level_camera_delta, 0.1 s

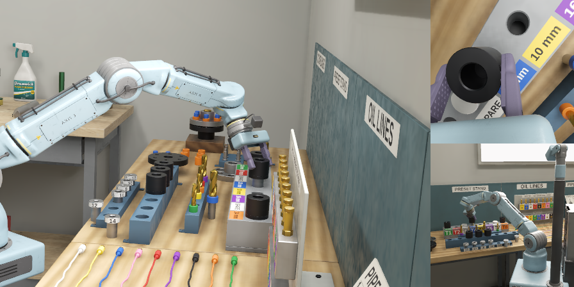R 124 424 1850, 38 82 -43, -75 0 -66, 54. Base. Camera 563, 1 20 98, 100 -6 0

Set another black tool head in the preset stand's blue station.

R499517501501500499490 B500500500
